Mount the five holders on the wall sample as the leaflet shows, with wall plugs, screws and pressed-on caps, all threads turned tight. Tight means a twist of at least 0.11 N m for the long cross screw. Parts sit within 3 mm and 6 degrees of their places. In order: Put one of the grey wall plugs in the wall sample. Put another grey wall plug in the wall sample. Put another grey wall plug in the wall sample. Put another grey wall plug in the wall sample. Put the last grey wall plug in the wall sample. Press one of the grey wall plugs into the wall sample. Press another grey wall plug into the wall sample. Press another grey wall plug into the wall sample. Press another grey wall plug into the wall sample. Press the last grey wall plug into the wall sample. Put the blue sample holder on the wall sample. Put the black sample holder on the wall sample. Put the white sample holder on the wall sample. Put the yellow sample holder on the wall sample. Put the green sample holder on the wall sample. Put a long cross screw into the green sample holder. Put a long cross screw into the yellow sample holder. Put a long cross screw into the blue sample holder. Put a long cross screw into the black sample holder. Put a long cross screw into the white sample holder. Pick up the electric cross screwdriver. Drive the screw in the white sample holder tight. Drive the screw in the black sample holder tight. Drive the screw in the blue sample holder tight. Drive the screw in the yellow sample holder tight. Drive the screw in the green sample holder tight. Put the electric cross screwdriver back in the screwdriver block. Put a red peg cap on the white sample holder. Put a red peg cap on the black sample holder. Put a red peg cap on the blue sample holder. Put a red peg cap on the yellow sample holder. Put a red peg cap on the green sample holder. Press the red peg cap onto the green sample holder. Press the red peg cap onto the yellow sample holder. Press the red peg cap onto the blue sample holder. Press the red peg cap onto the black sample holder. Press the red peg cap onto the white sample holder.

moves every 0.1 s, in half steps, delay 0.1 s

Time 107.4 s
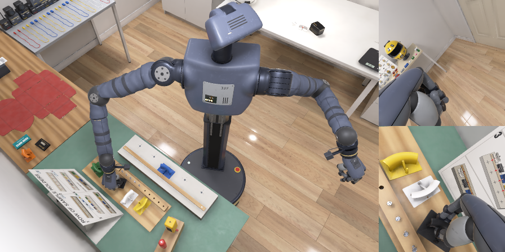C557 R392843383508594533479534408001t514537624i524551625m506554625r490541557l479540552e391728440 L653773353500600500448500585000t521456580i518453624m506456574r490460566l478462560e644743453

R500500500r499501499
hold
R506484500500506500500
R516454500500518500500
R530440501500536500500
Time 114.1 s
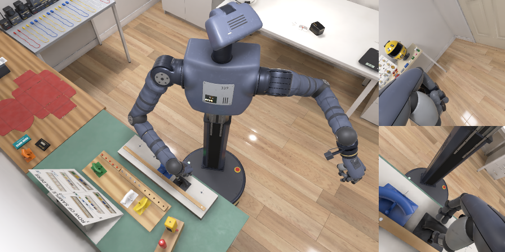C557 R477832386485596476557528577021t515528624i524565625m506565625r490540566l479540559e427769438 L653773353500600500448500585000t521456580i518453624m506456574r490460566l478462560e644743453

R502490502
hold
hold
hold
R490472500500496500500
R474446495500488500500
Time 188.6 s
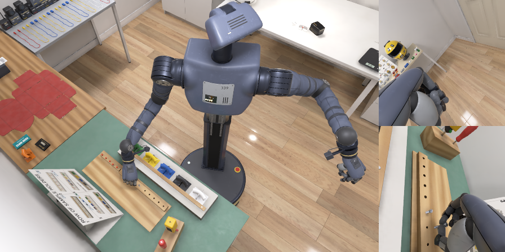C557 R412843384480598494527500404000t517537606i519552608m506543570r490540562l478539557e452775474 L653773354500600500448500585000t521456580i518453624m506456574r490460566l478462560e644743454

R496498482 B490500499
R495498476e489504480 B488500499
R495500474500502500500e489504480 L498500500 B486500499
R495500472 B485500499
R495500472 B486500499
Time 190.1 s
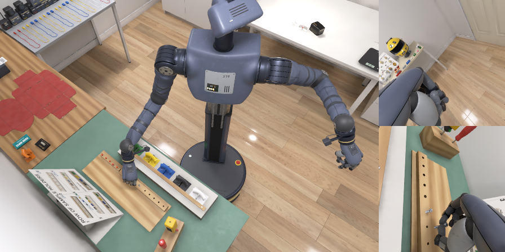C557 R412843385480598494526500404000t517537606i519552608m506543570r490540562l478539557e452777477 L655773368500600500448500585000t521456580i518453624m506456574r490460566l478462560e646743468

R582442506512484502500
R596438506514470504500
R604440511514460504500
R606446515512454504500
R607460527506452502500e491490530
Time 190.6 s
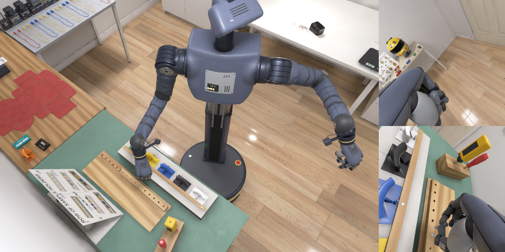C557 R437827387477597499549511414000t517537606i519552608m506543570r490540562l478539557e456777482 L656773368500600500448500585000t521456580i518453624m506456574r490460566l478462560e646743468

R609474537496456498500t501502499i500499500e499484548
R611492543482464496500
R611506539472472495500e536472579
R603520523466482497500e518472566
R594534500466490497500e515480542
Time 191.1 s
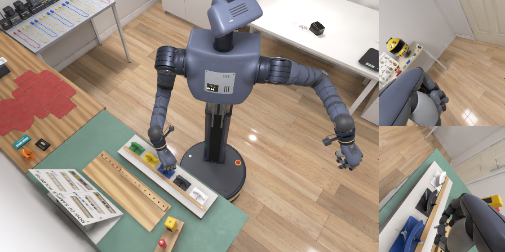C557 R467823395480595478575500434000t518537606i519552608m506543570r490540562l478539557e461771499 L656773368500600500448500585000t521456580i518453624m506456574r490460566l478462560e646743468

R577550478470496499500e524498509
R559558461474498499500e524512483
R533560459482500500500e507518468
R509556464490502500500
R498536480
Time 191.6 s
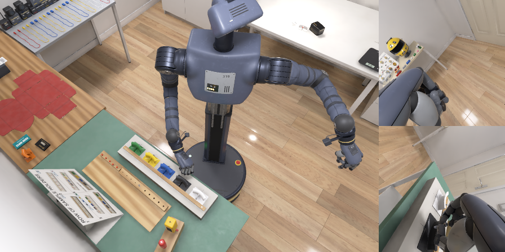C557 R483837387481588456577486438000t518537606i519552608m506543570r490540562l478539557e464773495 L656773368500600500448500585000t521456580i518453624m506456574r490460566l478462560e646743468

R496516492
hold
hold
hold
R500506500498500498500
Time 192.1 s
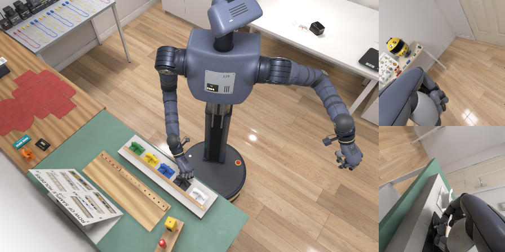C557 R483840386481587455577485438000t518537606i519552608m506543570r490540562l478539557e464774494 L656773368500600500448500585000t521456580i518453624m506456574r490460566l478462560e646743468

R498510500494502498500
R496510498496502498500
R496508498
R498506498
hold
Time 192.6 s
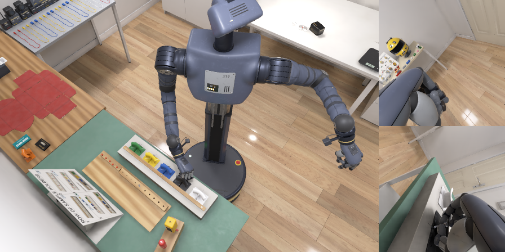C557 R482843385482587454576482438000t518537606i519552608m506543570r490540562l478539557e461774493 L655773368500600500448500585000t521456580i518453624m506456574r490460566l478462560e646743468

R502504500
hold
R500502500
hold
hold
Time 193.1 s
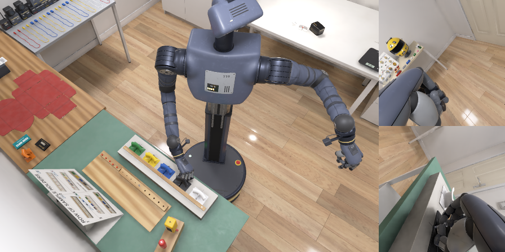C557 R483843385482587453576482438000t518537606i519552608m506543570r490540562l478539557e461774493 L656773368500600500448500585000t521456580i518453624m506456574r490460566l478462560e646743468

hold
R500502500504500496500
R498504498508500492500
R498506498510500490500
R498504498508500494500
hold
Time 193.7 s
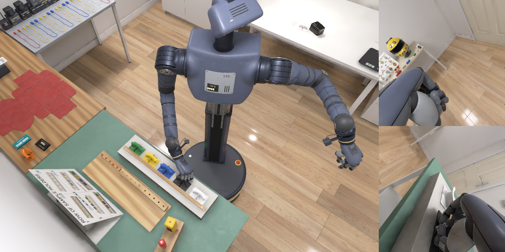C557 R483845385487590459575482437000t518537606i519552608m506543570r490540562l478539557e460775491 L656773368500600500448500585000t521456580i518453624m506456574r490460566l478462560e646743468

hold
hold
Rt500501499
Rt500499500i500499500
Rt500498500i500502500
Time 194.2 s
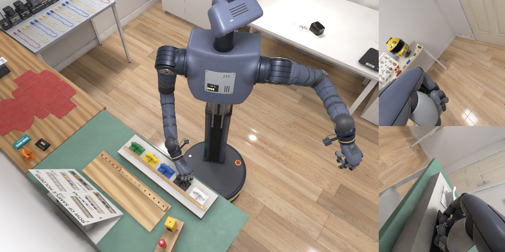C557 R482844385487590459575483437000t518537606i519552608m506543570r490540562l478539557e460775491 L656773368500600500448500585000t521456580i518453624m506456574r490460566l478462560e646743468

Rt500497500i499503500
Rt500496500i499505500
Rt500495501i499508500m500500501r500500501l500500501
Rt500499500m500500502r500500502l500500502
hold
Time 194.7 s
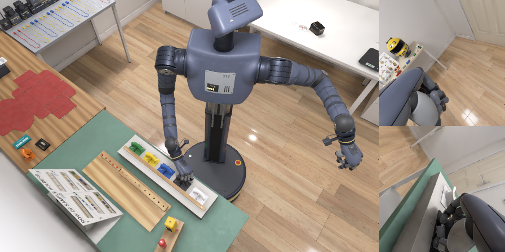C557 R482844385487590459575483437004t518532607i518559608m506543571r490540563l478539557e460775491 L656773368500600500448500585000t521456580i518453624m506456574r490460566l478462560e646743468

R502494502m500500502r500500502
R504484504i500500499m500500502r500500502l501500501
R506470508
R508456510e511492522
R508462510e507492520
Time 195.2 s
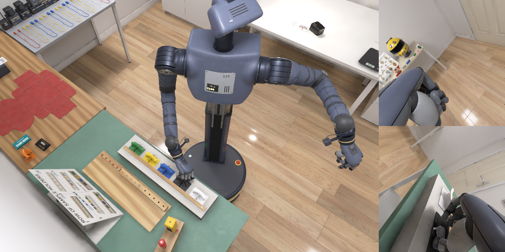C557 R484840386487590459575482437004t518533606i518561608m506543574r490540566l479539559e463774494 L656773368500600500448500585000t521456580i518453624m506456574r490460566l478462560e646743468

R504482506e506496508
Re502500502
hold
hold
R464484495502494500500t500498500i500502500
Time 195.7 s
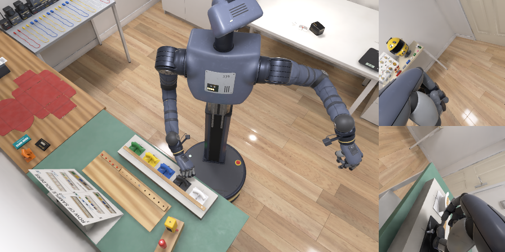C557 R484836387487590459575483437004t518533606i518561608m506543574r490540566l479539559e463773496 L656773368500600500448500585000t521456580i518453624m506456574r490460566l478462560e646743468

R426470492506488500500
R400468492512482498500t500499500i500501500
R386476491516476498500
R378492489516470500500
R378508487516466502500
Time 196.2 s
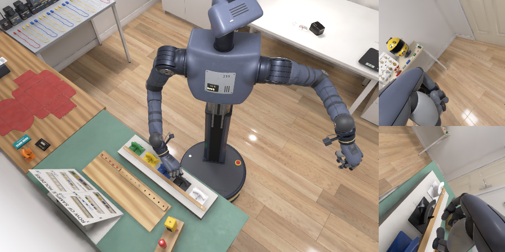C557 R461830386493594466585488448006t518531606i518563608m506543574r490540566l479539559e434768486 L655773368500600500448500585000t521456580i518453624m506456574r490460566l478462560e646743468

R380520485516462504500
R384526481514460504500
R389536477510460506500
R397546477508464508500
R422548484506474506500
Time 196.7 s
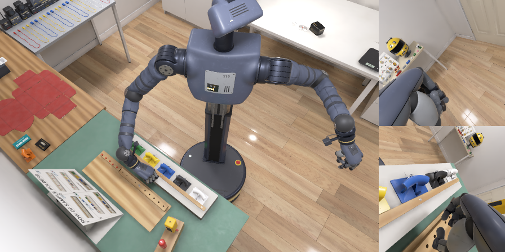C557 R427839380499597477599498484006t518532606i518563608m506543574r490540566l479539559e419762462 L656773368500600500448500585000t521456580i518453624m506456574r490460566l478462560e646743468

R450544491506484504500
R476528497504492502500
R490510500500496502500
hold
R500502500
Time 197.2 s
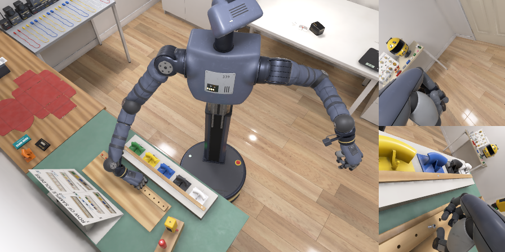C557 R420845379499598479600499493006t518532606i518563608m506543574r490540566l479539559e419762452 L656773368500600500448500585000t521456580i518453624m506456574r490460566l478462560e646743468

hold
hold
R500514500
R500528502
R500534500
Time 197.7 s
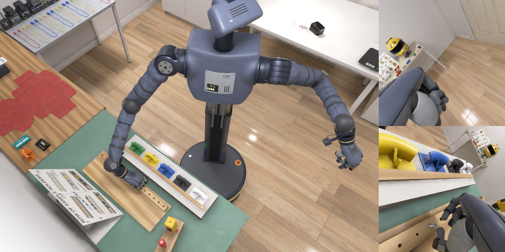C557 R420848379499598479600499493006t518532606i518563608m506543574r490540566l479539559e421763450 L656773368500600500448500585000t521456580i518453624m506456574r490460566l478462560e646743468

R500530500
R500518500502500502500
hold
hold
R500500502
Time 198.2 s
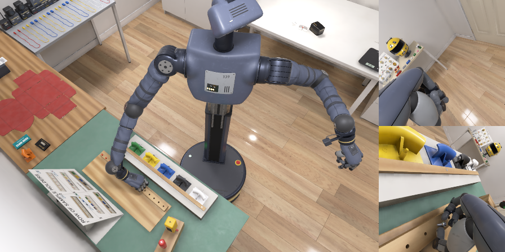C557 R420853379498598479600500493006t518532606i518563608m506543574r490540566l479539559e422764447 L656773368500600500448500585000t521456580i518453624m506456574r490460566l478462560e646743468

hold
hold
Rt500505500i500495500
hold
hold
Ri501495500
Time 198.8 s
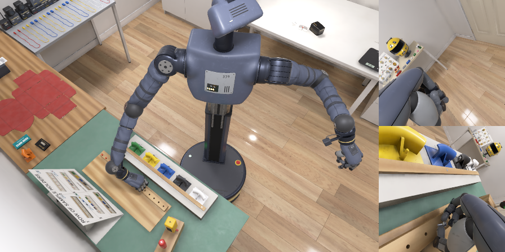C557 R420853379498598479600500493000t518536606i518559608m506543574r490540566l479539559e422764447 L656773368500600500448500585000t521456580i518453624m506456574r490460566l478462560e646743468

Ri501495500
Rt500501500i501495500
Rt500502500i500496500
Rt500499500i500499500
Rt500500499i500499499m500500499r500500499l500500499
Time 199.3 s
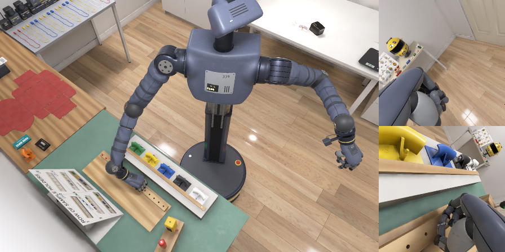C557 R420853379498598479600500493000t518537607i519553608m506543574r490540566l479539559e422764447 L656773368500600500448500585000t521456580i518453624m506456574r490460566l478462560e646743468

Rm500500498r500500498l500500498
R500496500t500503499i500498499m500500497r500500497
R500492500l500501498
R500484500
R500478500m500500499r499501499
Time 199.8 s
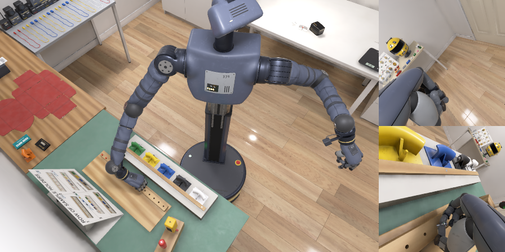C557 R420851379498598479600500493000t518537606i519553608m507543571r491540563l479540557e422764449 L656773368500600500448500585000t521456580i518453624m506456574r490460566l478462560e646743468

R500470500t500501499
R500462502
R500466502e492496518
R500484500
hold
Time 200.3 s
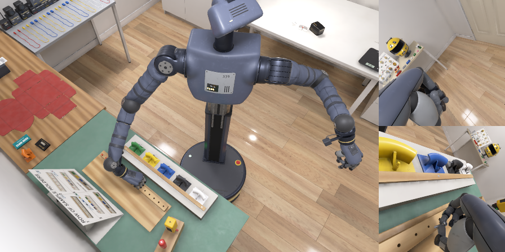C557 R420843379498598479600501492000t517537606i519553608m507543570r490541562l479540556e419762453 L656773368500600500448500585000t521456580i518453624m506456574r490460566l478462560e646743468

R500500498
hold
R512486502500500498500
R536464505
R566450510504498496500
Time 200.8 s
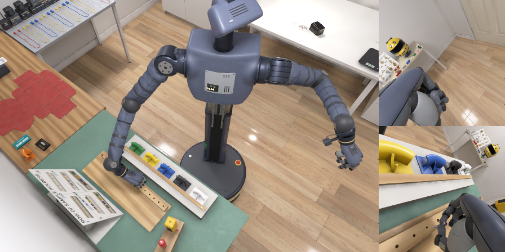C557 R423840379499598479600500492000t517537606i519553608m507543570r490541562l479540556e418762457 L655773368500600500448500585000t521456580i518453624m506456574r490460566l478462560e646743468

R598446512508496494500
R614450513510496492500
R622458511512496490500
R624468507510498490500e526522503
R626478505506504492500e538530507
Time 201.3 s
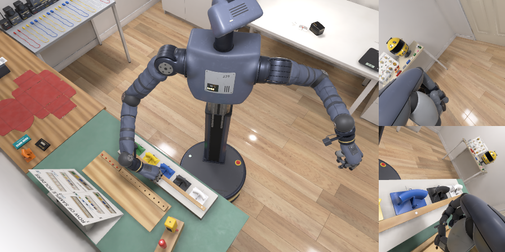C557 R451828383505599488600495495000t517537606i519553608m507543570r490541562l479540556e420764462 L656773368500600500448500585000t521456580i518453624m506456574r490460566l478462560e646743468

R628488503498516494500
R630496499488530498500
R630508491480540500500
R627516477474544503500
R615526461472544505500
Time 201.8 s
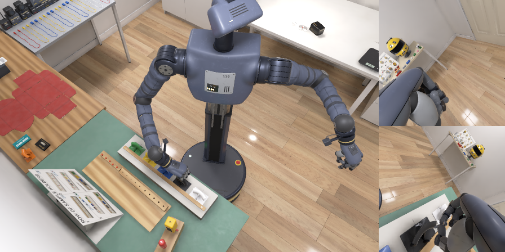C557 R486827381503598478596491472000t517537606i519553608m507543570r490541562l479540556e439774471 L655773368500600500448500585000t521456580i518453624m506456574r490460566l478462560e646743468

R601538447474540505500
R571550446478532503500
R535558453484522504500
R509548468492512504500
R498524488496504502500
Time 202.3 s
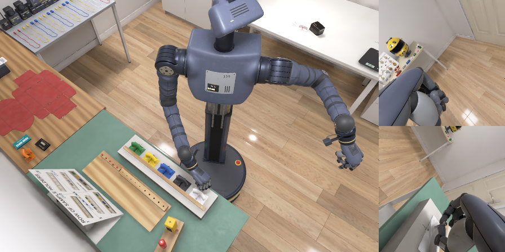C557 R506839367491592461584486447000t517537606i519553608m507543570r490541562l479540556e465781471 L656773368500600500448500585000t521456580i518453624m506456574r490460566l478462560e646743468

R496508498
hold
hold
R498508500508502498500
R494516498516502496500
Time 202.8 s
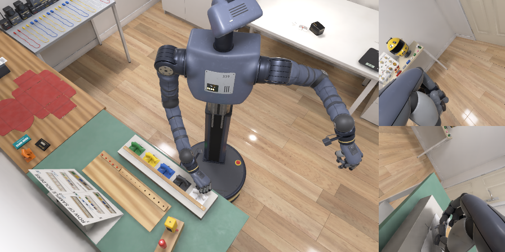C557 R505840367490592461583486447000t517537606i519553608m507543570r490541562l479540556e466781470 L656773368500600500448500585000t521456580i518453624m506456574r490460566l478462560e646743468

R496514496512502498500
R498508496
R498504498
R500504500
R500504502
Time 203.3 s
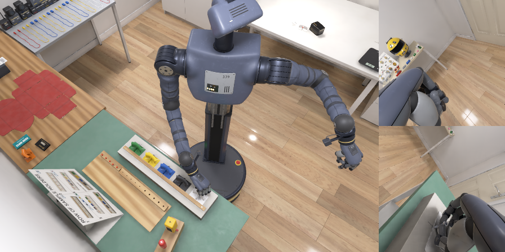C557 R505843367491594467582489444000t517537606i519553608m507543570r490541562l479540556e467781467 L656773368500600500448500585000t521456580i518453624m506456574r490460566l478462560e646743468

R500504502
hold
hold
R500502500
hold
